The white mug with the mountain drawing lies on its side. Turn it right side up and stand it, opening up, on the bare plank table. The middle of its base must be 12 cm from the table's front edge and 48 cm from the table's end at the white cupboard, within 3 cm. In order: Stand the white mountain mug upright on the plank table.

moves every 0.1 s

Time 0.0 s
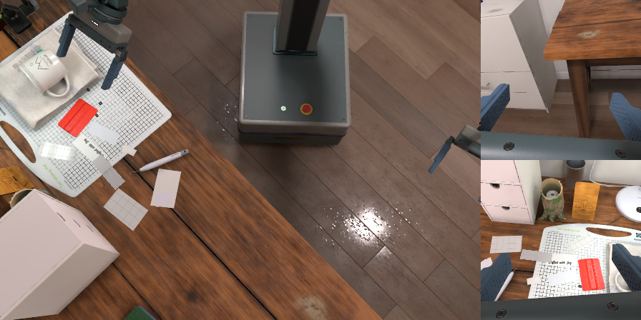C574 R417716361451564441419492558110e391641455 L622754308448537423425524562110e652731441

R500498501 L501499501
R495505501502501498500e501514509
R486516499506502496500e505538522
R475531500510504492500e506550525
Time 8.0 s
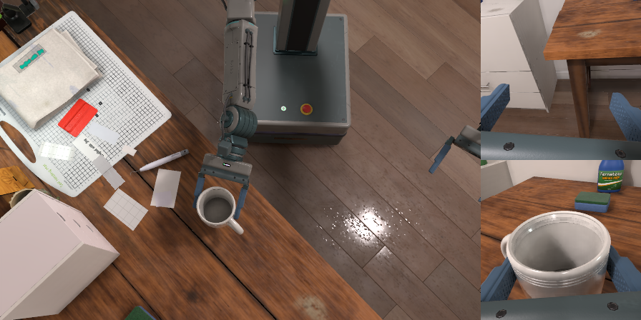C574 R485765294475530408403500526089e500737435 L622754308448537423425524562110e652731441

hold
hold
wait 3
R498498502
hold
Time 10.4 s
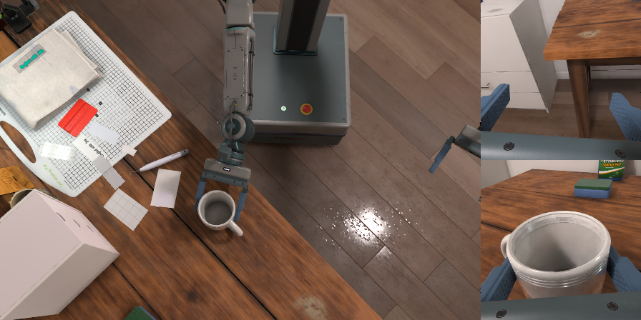C574 R485776294476529407403500525089e499736432 L622754308448537423425524562110e652731441

hold
R499502501500500500521
hold
hold
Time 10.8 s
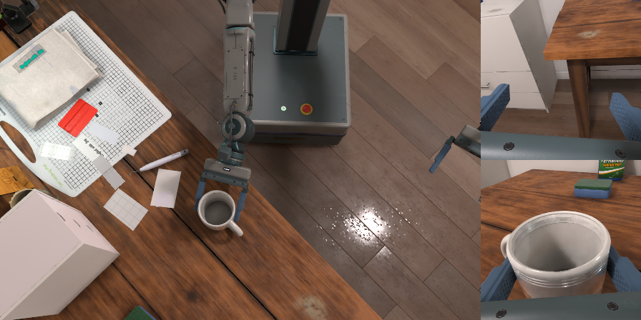C574 R485776294476529407403500525089e499736432 L622754308448537423425524562110e652731441

hold
hold
hold
R501495505
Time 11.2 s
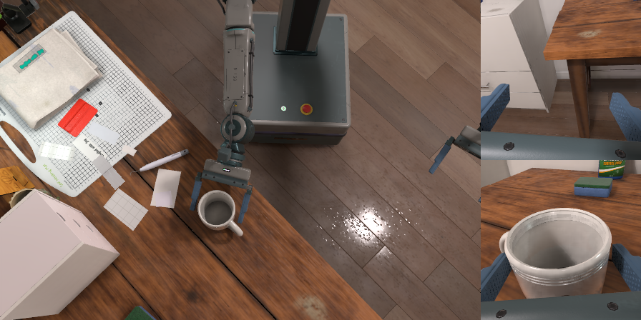C574 R485777294476529407403500525110e499736432 L622754308448537423425524562110e652731441

R502490510
R505482519
R507471529
R510463538
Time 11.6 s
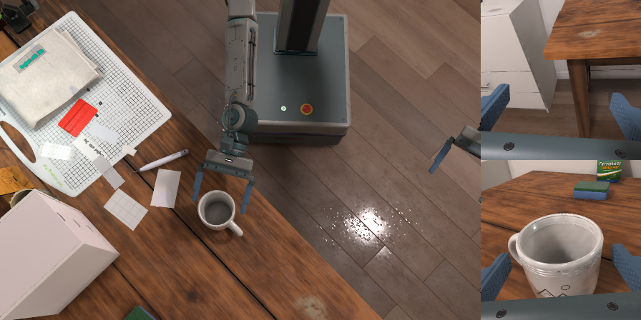C574 R486771300476529408403500526110e500737438 L622754308448537423425524562110e652731441

R511457544
R511458543
R509463538500500500500
R506473527
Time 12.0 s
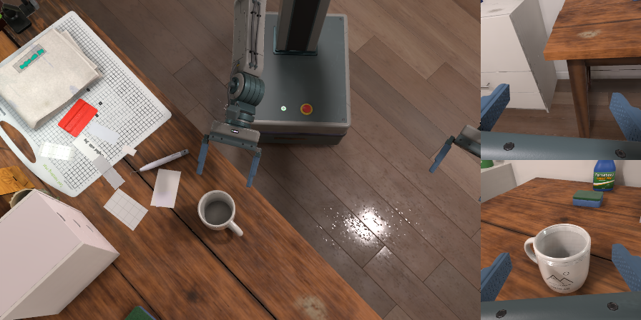C574 R490759314476529408403500525110e506738454 L622754308448537423425524562110e652731441

R503484516
hold
hold
hold
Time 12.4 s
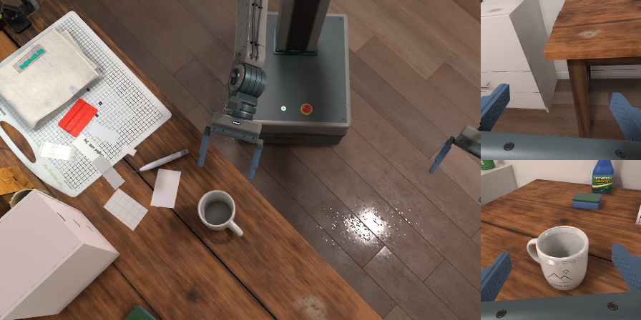C574 R491756316476529408403500526110e508738457 L622754308448537423425524562110e652731441

R499499501
hold
hold
hold
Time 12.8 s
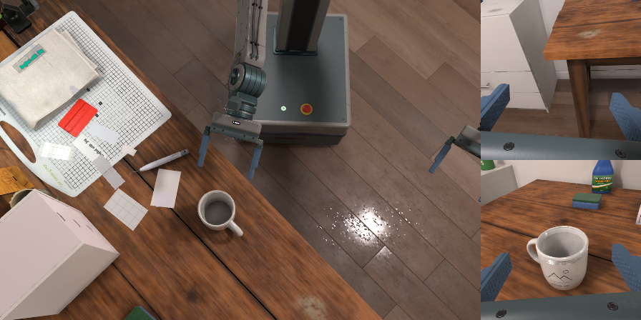C574 R491756316476529408403500526110e508738458 L622754308448537423425524562110e652731441

hold
hold
hold
hold
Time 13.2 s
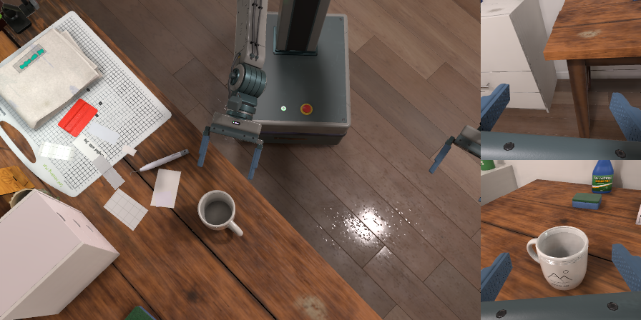C574 R491756316476529408403500526110e508738458 L622754308448537423425524562110e652731441

done
